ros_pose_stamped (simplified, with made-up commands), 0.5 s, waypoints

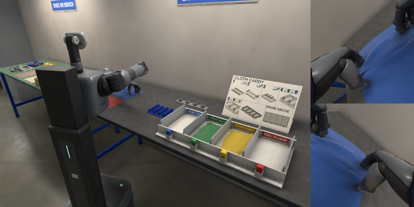R 690 -43 20, -1 0 -100, 91 -41 -1, 58, tips 17 10 124, 27 84 125, 6 84 125, -16 84 121. L 765 125 20, 0 -1 -100, -91 42 0, 56, tips 17 -10 123, 27 -83 125, 6 -83 124, -16 -83 121. Base. Camera -912 -798 728, 86 29 -43, 30 -95 -4
right_pose: {position: {x: 0.6903, y: -0.0426, z: 0.0200}, orientation: {x: -0.839, y: -0.544, z: 0.003, w: 0.003}}
right_gripper: {position: 0.0579}
right_thumb: {thumb_x: 0.0165, thumb_y: 0.0095, thumb_z: 0.1237}
right_index: {index_x: 0.0269, index_y: 0.0836, index_z: 0.1248}
right_middle: {middle_x: 0.0056, middle_y: 0.0842, middle_z: 0.1248}
right_ring: {ring_x: -0.0159, ring_y: 0.0844, ring_z: 0.1211}
left_pose: {position: {x: 0.7646, y: 0.1249, z: 0.0203}, orientation: {x: 0.536, y: -0.844, z: 0.002, w: 0.002}}
left_gripper: {position: 0.0564}
left_thumb: {thumb_x: 0.0166, thumb_y: -0.0104, thumb_z: 0.1232}
left_index: {index_x: 0.0269, index_y: -0.0832, index_z: 0.1251}
left_middle: {middle_x: 0.0056, middle_y: -0.0833, middle_z: 0.1243}
left_ring: {ring_x: -0.0158, ring_y: -0.0827, ring_z: 0.1211}
base: {forward: 0.0000, left: 0.0000, turn_left: 0.000}

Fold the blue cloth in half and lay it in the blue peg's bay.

right_pose: {position: {x: 0.6903, y: -0.0423, z: 0.0113}, orientation: {x: -0.839, y: -0.544, z: 0.003, w: 0.003}}
right_gripper: {position: 0.0575}
right_thumb: {thumb_x: 0.0167, thumb_y: 0.0099, thumb_z: 0.1237}
right_index: {index_x: 0.0265, index_y: 0.0834, index_z: 0.1248}
right_middle: {middle_x: 0.0056, middle_y: 0.0844, middle_z: 0.1248}
right_ring: {ring_x: -0.0160, ring_y: 0.0844, ring_z: 0.1211}
left_pose: {position: {x: 0.7650, y: 0.1247, z: 0.0112}, orientation: {x: 0.536, y: -0.844, z: 0.002, w: 0.002}}
left_gripper: {position: 0.0569}
left_thumb: {thumb_x: 0.0166, thumb_y: -0.0103, thumb_z: 0.1242}
left_index: {index_x: 0.0269, index_y: -0.0833, index_z: 0.1250}
left_middle: {middle_x: 0.0056, middle_y: -0.0830, middle_z: 0.1253}
left_ring: {ring_x: -0.0161, ring_y: -0.0828, ring_z: 0.1210}
